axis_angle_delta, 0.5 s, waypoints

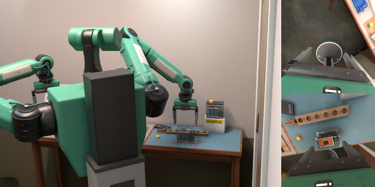R 336 -555 112, 0 0 -100, -65 -76 0, 99. L 463 107 280, 0 0 -100, 0 -100 0, 110. Camera -1248 378 806, 88 -38 -28, -41 -91 -5

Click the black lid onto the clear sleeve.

right position: 7.4 0.5 2.5; rotation: 0.03 -0.10 0.99 16.6; gripper: 6.2
left position: 0.0 0.0 0.0; rotation: -0.51 -0.20 0.84 0.1
